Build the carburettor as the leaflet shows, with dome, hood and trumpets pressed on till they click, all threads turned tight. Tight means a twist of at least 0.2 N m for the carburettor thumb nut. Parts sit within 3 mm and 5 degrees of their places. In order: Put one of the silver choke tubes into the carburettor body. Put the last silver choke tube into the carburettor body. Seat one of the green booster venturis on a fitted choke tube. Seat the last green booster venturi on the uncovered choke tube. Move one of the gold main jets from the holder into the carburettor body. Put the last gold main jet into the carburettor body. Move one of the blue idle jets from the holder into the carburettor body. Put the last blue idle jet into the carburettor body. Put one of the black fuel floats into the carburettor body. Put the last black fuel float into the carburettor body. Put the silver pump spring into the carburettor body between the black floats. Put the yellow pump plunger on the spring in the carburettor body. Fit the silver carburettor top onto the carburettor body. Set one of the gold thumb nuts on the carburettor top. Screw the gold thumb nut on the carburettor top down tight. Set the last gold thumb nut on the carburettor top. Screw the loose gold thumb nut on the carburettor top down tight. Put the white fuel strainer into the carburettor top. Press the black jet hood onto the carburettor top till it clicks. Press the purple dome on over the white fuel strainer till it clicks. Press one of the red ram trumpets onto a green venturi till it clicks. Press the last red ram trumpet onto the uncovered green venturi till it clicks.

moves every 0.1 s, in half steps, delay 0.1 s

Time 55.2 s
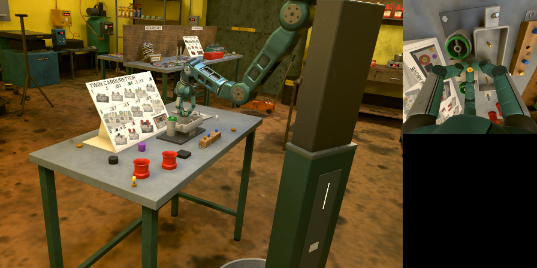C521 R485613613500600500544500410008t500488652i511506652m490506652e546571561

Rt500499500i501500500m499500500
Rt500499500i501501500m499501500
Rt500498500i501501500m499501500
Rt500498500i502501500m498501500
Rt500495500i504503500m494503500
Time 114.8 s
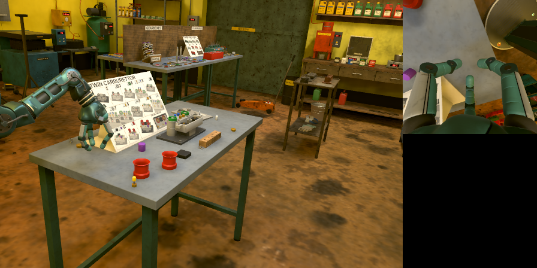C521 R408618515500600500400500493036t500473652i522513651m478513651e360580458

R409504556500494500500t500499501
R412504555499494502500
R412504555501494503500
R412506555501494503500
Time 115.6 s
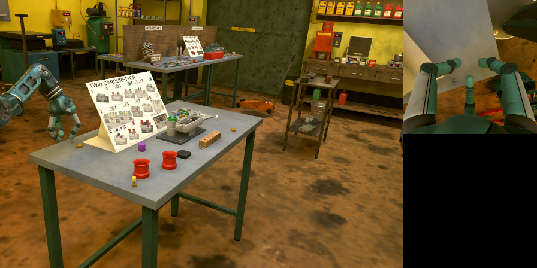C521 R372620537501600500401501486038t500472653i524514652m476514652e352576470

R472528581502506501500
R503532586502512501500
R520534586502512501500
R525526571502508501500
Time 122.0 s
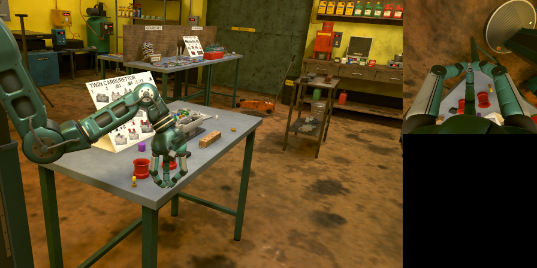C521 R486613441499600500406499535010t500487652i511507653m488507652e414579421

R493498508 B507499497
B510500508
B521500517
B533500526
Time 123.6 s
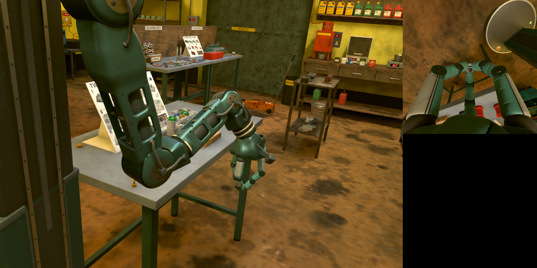C521 R539613450500600500400500497010t500487652i511506652m488507652e482579404

B531501522
R498498499 B520501515
B509501506
B504501504
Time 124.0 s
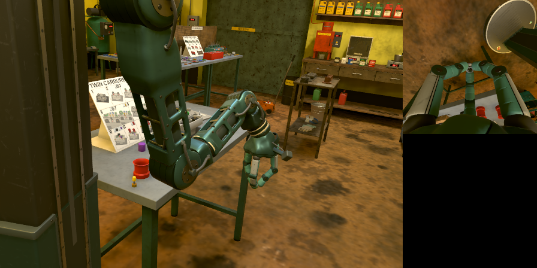C521 R548613454500600500400500490010t500487652i511506652m488507652e491579404

B505501507
B510501514
B515501521
B520501527
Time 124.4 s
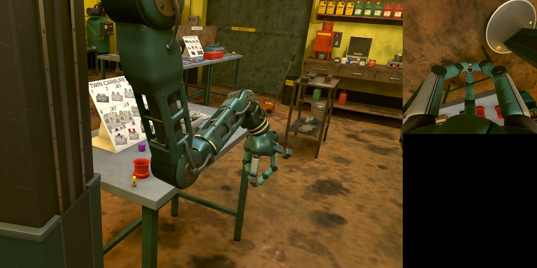C521 R547612456500600500401500488010t500487652i511506652m488507652e494579405

Ri489492493m510493494 B525501532
Ri489492493m510493494 B529502537
Ri489492493m510493494 B533502543
R499500502i489492493m510493494 B537502547
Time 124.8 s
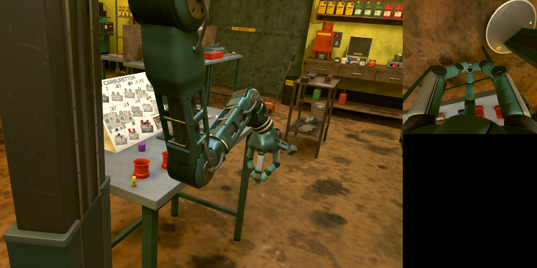C521 R550612463500600500402500479010t500487652i511506652m488507652e500579407

Ri489492493m510493494 B541502552
Ri489492493m510493494 B544503559
Ri489492493m510493494 B547503565
R499500502i489492493m510493494 B550504568
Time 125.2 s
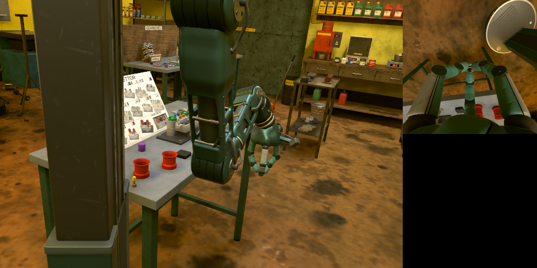C521 R554612475500600500407500464010t500487652i511506652m488507652e514579412

Ri489492493m510493494 B553504571
Ri489492493m510492494 B556504575
Ri489492493m510492494 B558505578
Ri489492493m510492494 B560505581
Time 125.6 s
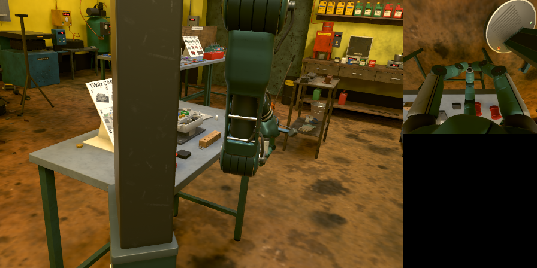C521 R556612493500600500416500445010t500487652i511506652m488507652e530579423

Ri489492493m510492494 B562505583
Ri489492493m510492494 B563505584
Ri489492493m510492494 B563506587
Ri489492493m510492494 B564506586
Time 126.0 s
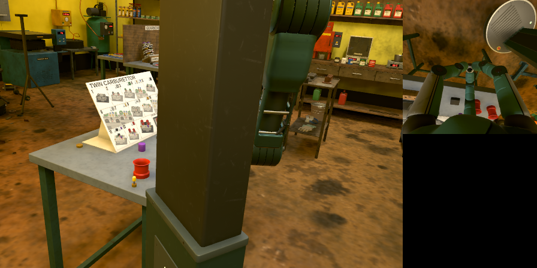C521 R553612515500600500435500424010t500487652i511506652m488507652e548579443

Ri489492493m510492494 B564506585
Ri489492493m510492494 B564506585
Ri489492493m510492494 B563506585
Ri489492493m510492494 B562505582
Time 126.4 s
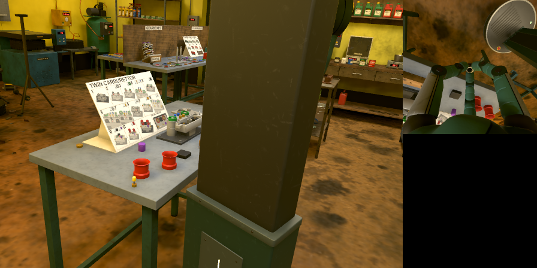C521 R543612535500600500457500410010t500487652i511506652m488507652e558579464

Ri489492493m510492494 B561505580
Ri489492493m510492494 B560505579
Ri489492493m510492494 B559505577
Ri489492493m510492494 B556504572
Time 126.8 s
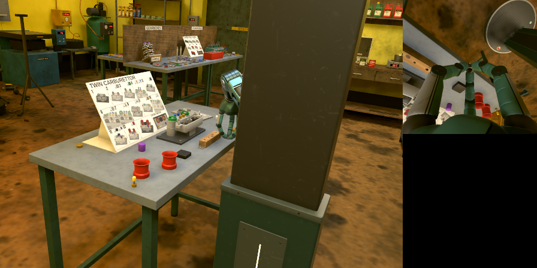C521 R532612549500600500478500403010t500487652i511506652m488507652e562579481

Ri489492493m510492494 B554504569
Ri489492493m510492494 B551504566
Ri489492493m510492494 B548503562
Ri489492493m510492494 B544503556
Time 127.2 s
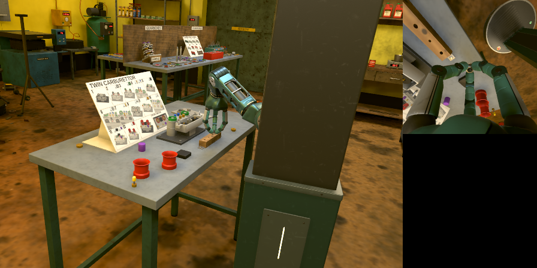C521 R518612561500600500500500400010t500487652i511506652m488507652e562579500

Ri489492493m510492494 B541502552
R501500498i489492493m510492494 B538502547
Ri489492493m510492494 B534502541
Ri489492493m509492494 B529501536
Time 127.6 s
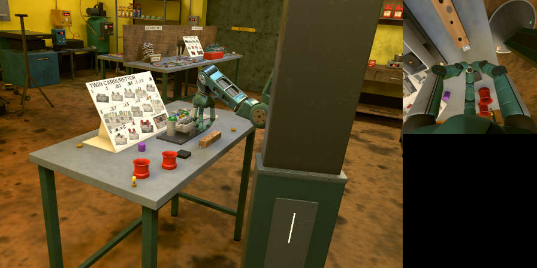C521 R506612568500600500517500401010t500487652i511506652m488507652e559579515

Ri489492493m509492494 B525501529
Ri489492493m509492494 B521501524
R501498498i489492493m510492494 B517501520
Ri489492493m510492494 B512500514
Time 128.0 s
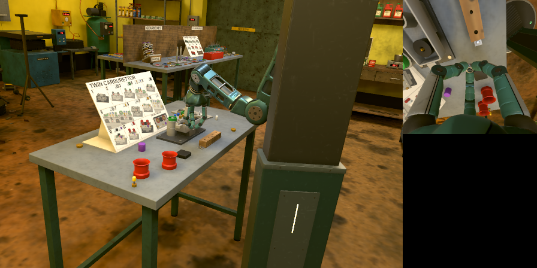C521 R498613571500600500527500404010t500487652i511506652m488507652e556579524

Ri489492493m509492494 B507500509
Ri489492493m509492494
Ri489492493m509492494
R501500498i489492493m509492494
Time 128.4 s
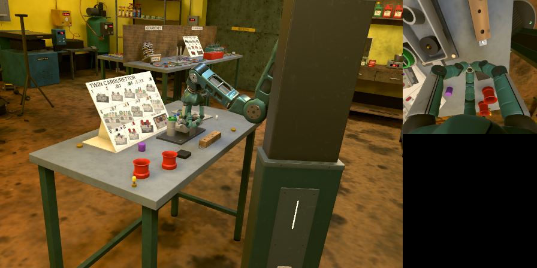C521 R496613573500600500529500404010t500487652i511506652m488507652e556579528

Ri490492493m509492494
Ri490492493m509492494
Ri490492493m509492494
Ri489492494m509492495
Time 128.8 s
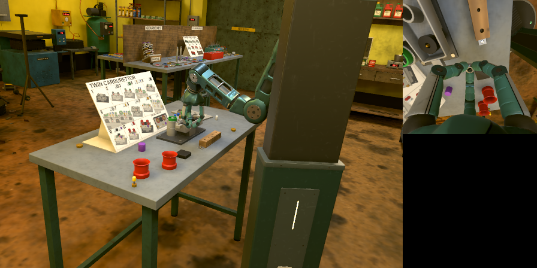C521 R496613572500600500530500404010t500487652i511506652m488507652e556579527

Ri490492494m509492495
Ri490492494m509492495
Ri489492493m510491494
Ri489492493m510491494
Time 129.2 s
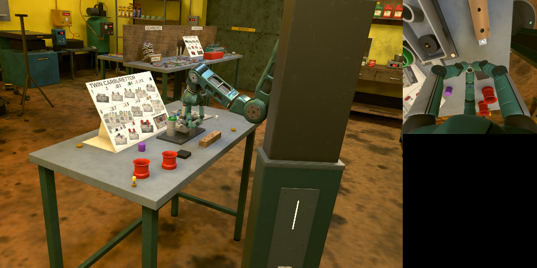C521 R496613572500600500530500405010t500487652i511506652m488507652e555579527

R500498513i489492493m509491494
R499492532i490492494m509491494
R496486558i490492494m509491494
R493482585i490492494m509491494
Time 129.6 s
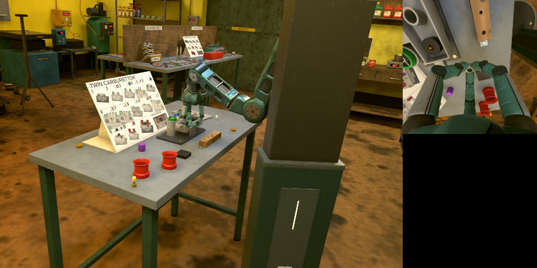C521 R496612575500600500530500405010t500487652i511506652m488507652e555578529

R492484604500502500500i490492494m509491494
R492492610i490492494m509491494
R495502594i490492494m509491494
R496508569i490492494m509491494
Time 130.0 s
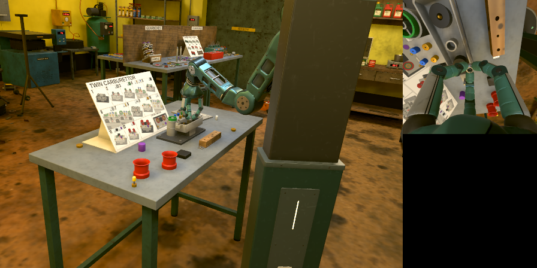C521 R494609595500600499529499404010t500487652i511506652m488507652e548574540

R499510538i490492494m509491494
R499504515i490492494m509491494
Ri490492494m509491494
Ri490492494m509491494
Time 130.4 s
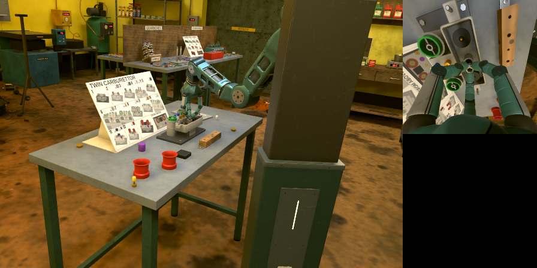C521 R494611605500600500529499404010t500487652i511506652m488507652e545571545

Ri490492494m509491494
R502502501i490492494m509491494
R501504504i490492494m509491494
R502506505i490492494m509491494
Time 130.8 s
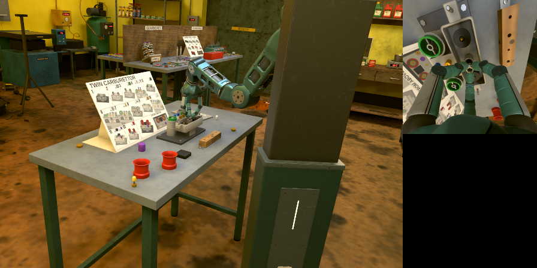C521 R494611605500600500529500404010t500487652i511506652m488507652e546571545

R501508504i490492494m509491494
R501512503i490492494m509491494
R499514502i490492494m509491494
R500512500i490492494m509491494
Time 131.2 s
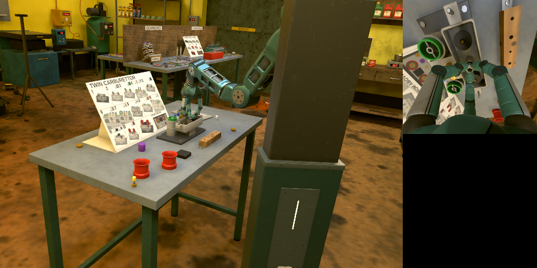C521 R494613606500600500529500404010t500487652i511506652m488507652e546571545

Ri490492494m509491494
R501502498i490492494m509491494
Ri490492494m509491494
Ri490492494m509491494
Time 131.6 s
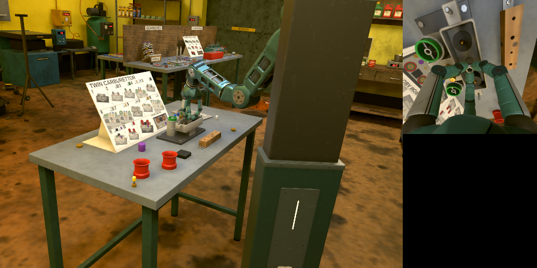C521 R494614606500600500529500404010t500487652i511506652m488507652e546571545

Rt500504498i495496497m505496497
Rt500501500i499500500m500500501
Rt500499500i501500500m499500500
Rt500498500i501501500m499501500
R499498502t500498499i502501499m499501499
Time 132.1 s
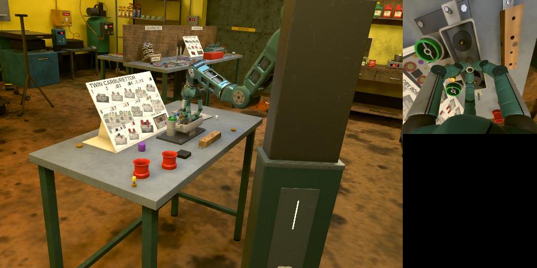C521 R494614606500600500529500404013t500485652i513507653m486508653e546571545

Rt500497499i502501499m498501499
Rt500492500i507504500m493504500
Rt500490500i509505500m492505500
Rt500492501
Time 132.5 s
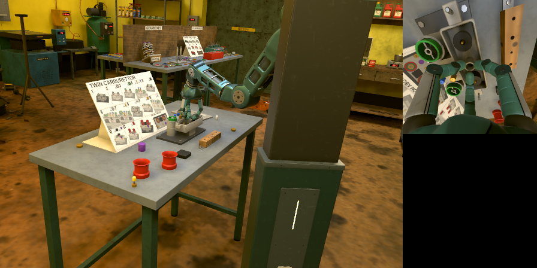C521 R494614606500600500529500404027t500478652i519511652m481511652e546571545

hold
hold
hold
R500492494
R497476484
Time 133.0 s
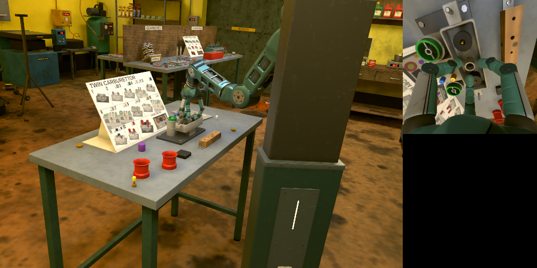C521 R494614606500600500529500404035t500474653i522513652m478513652e546571545

R488464462
R478462432500498500500
R472470409
R467480398500496500500
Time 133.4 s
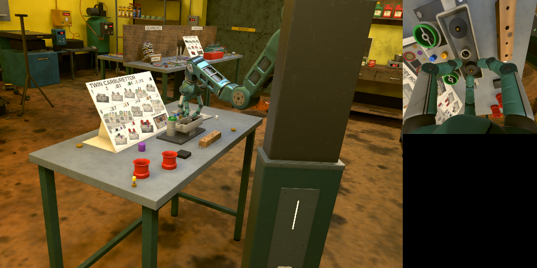C521 R491608598500600500529500404035t500474653i523513652m478513652e545572542

R466490396
R466500396498496499500
R466508396
R468514397498496499500
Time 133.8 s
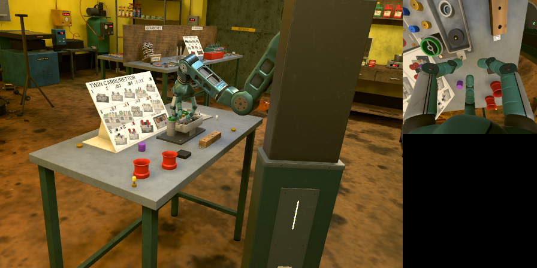C521 R484605577500600501532501405035t500474653i523513652m478513652e544574533

R468516397
R466516396500496500500
R466516394
R466516394498496499500
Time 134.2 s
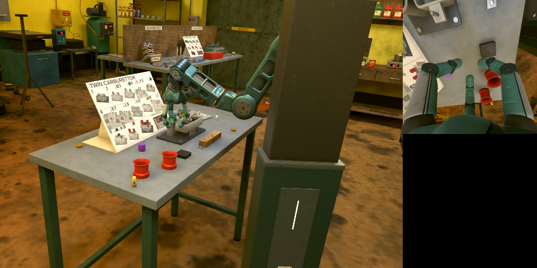C521 R477608555500600501534501406035t500474653i523513652m478513652e543575524

R466516396
R466514396498496499500
R468514397
R468516397500496500500
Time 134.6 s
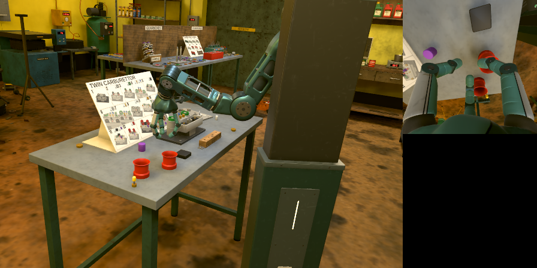C521 R469612530501600500537500407035t500474653i523513652m478513652e538573514

R466516396499496502500
R466514396
R466514396497498501500
R468516397498496499500
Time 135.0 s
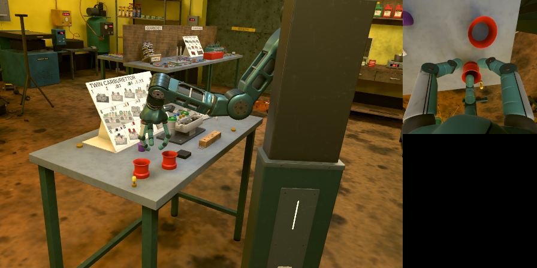C521 R462615508500600500538500408035t500474653i523513652m478513652e531568505

R467520398500496500500
R469524404
R474528420499498502500
R484530445
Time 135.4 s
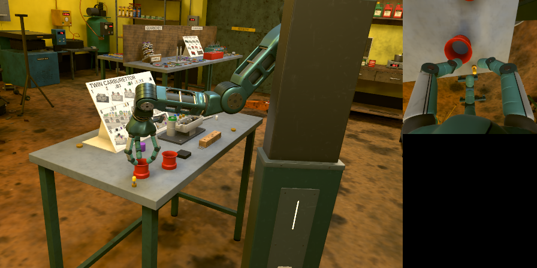C521 R456619490500600501540501408035t500474653i523513652m478513652e524561496

R492524469498498499500
hold
R501502498
hold
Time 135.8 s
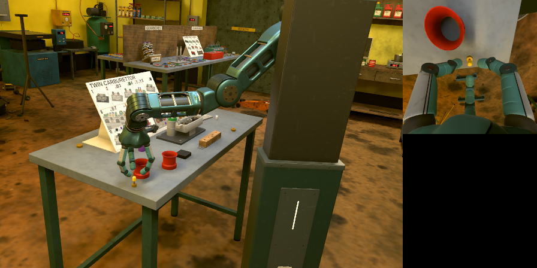C521 R453624482501600500541500409035t500474653i523513652m478513652e520556491

R500500500
hold
hold
R498512499t500505500i497498500m504498500
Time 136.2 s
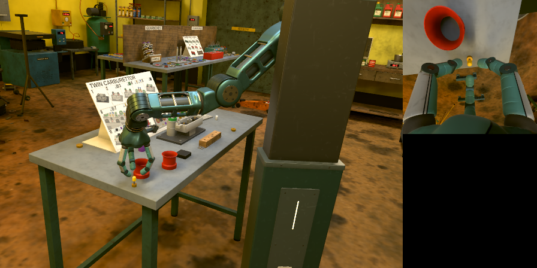C521 R453624481500600500541500409035t500474653i523513652m478513652e520556492

R496526499
R496532499t500505500i497498500
R498528499t500505500i497498500m504498500
R500516500t500505500i497498500m504498500
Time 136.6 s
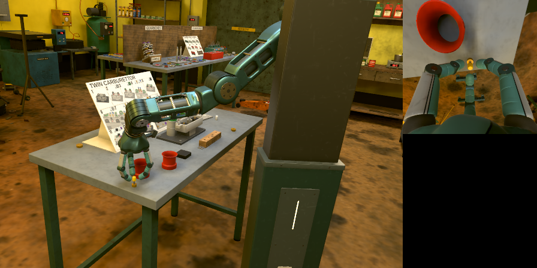C521 R453629481501600500541500409025t500480653i519511652m482511652e518553490

R500506500t500505500i497498500m504498500
Rt500505500i496498500m504498500
Rt500505500m504498500
Rt500505500i496498500m504498500
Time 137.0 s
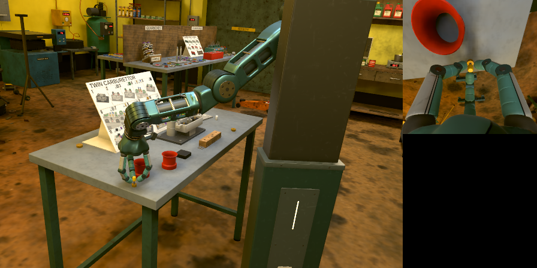C521 R453630481500600500541500409016t500486653i516509652m486508652e517552490

Rt500505500i496498500m504498500
Rt500505500i496498500m504498500
Rt500501500i499500500m501499500
Rt500508495i490494494m511494494
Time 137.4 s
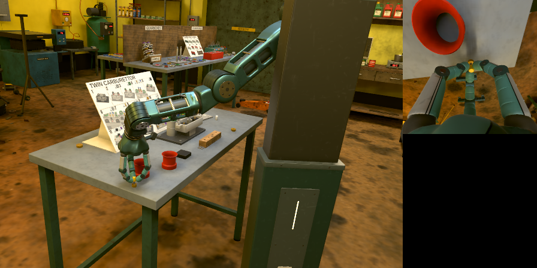C521 R453630481500600500541500409009t500490654i513508653m489507653e517552490

Rt500516490i480489487m520489486
Rt500521486i474485481m526485480
Rt500519488i475486482m525486481
hold
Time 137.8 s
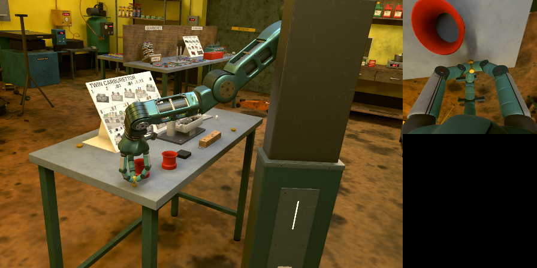C521 R453630481501600500541500409005t500492651i512507652m490506652e517552490

hold
R506484502
R512466507
R531458520
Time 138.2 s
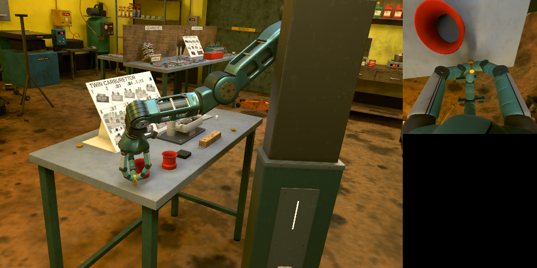C521 R453628481500600500541500409005t500492651i512507652m490506652e518553491

R548456530500498500500
R564454540
R571450545500498500500
R576450547500498500500
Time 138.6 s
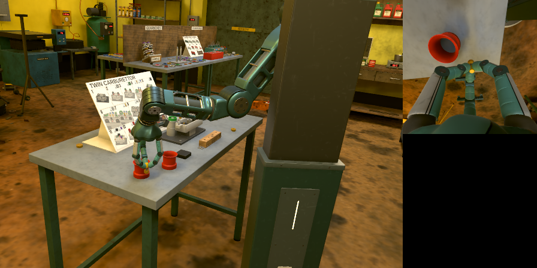C521 R466617489500600500542500409005t500492651i512507652m490506652e534568498

R576450547
R573450546501498498500
R567452544
R555462537501498498500
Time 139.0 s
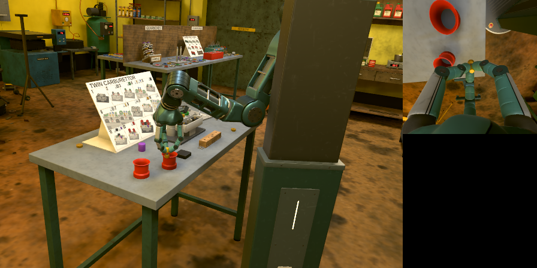C521 R481607498499600499544500410005t500492651i512507652m490506652e545575504

R541474528
R522486515
R509494505
hold
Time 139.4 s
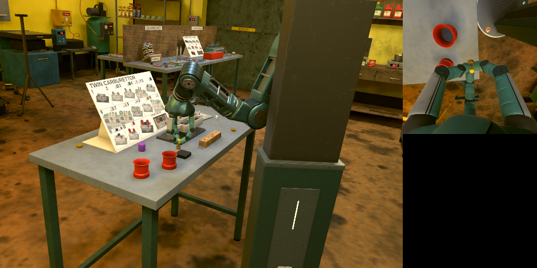C521 R486603502500600499544500410005t500492651i512507652m490506652e549577506

Ri475486482m525487482
Ri475486482m525487482
Rt500517490i475486482m525487482 B504500498
Ri475486482m525487482 B513500494
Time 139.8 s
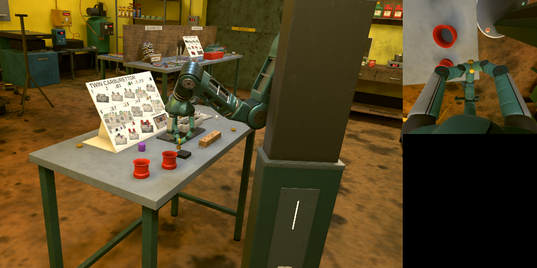C521 R486603502500600500544500410005t500492651i512507651m490506652e549577507

Ri475486482m525487482 B525500487
Rm525487481 B537499481
Rm525487481 B548499475
Rm525487481 B556499472
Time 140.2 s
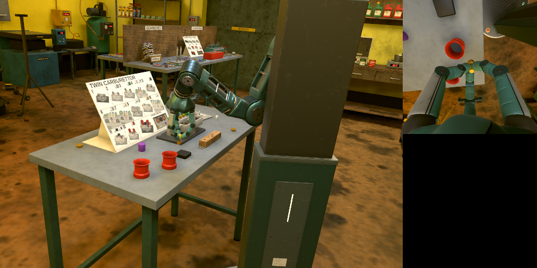C521 R486603517500600500540500408005t500492651i512507651m490506652e549577516

Ri474487482m525488482 B563498470
Ri474487482m525488482 B566498466
Ri474487482m525488482 B568498466
Ri474487482m525488482 B567498467
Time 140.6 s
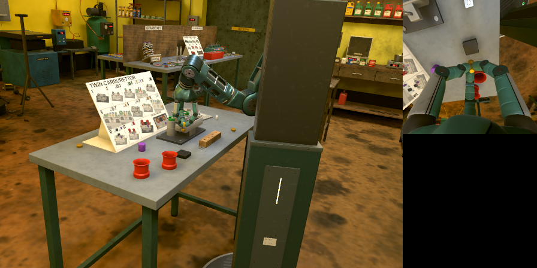C521 R489603552500600500532500405005t500492651i512507651m490506651e551577544

Ri474487482m525488482 B565498468
Ri474487482m525488482 B559498471
Ri474487482m525488482 B552499475
Ri474487481m525488481 B542499480
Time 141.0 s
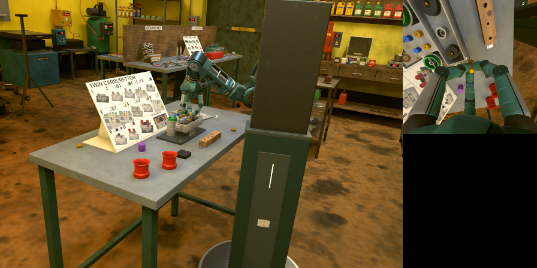C521 R495603590500600499522499403005t500492651i512507651m490506651e557577579

Ri474487481m526488481 B531499484
Ri474487482m526488482 B519500490
Ri474487482m526488482 B508500497
Ri474487482m526488482
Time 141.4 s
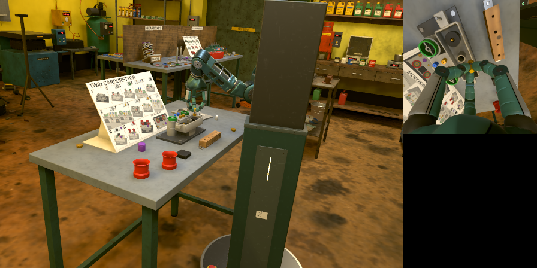C521 R498603602500600499519499402005t500492651i512507651m490506651e559577589

Ri474487482m526488482
Ri474487482m526488482
Ri474487482m526488482
Ri474487482m526488482
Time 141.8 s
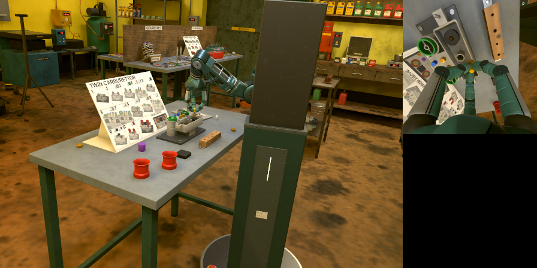C521 R498603601500600500519500402005t500492651i512507651m490506652e559577589

Ri474487482m526488482
Ri474487481m526488481
Ri474487481m526488481
Ri474487481m526488481
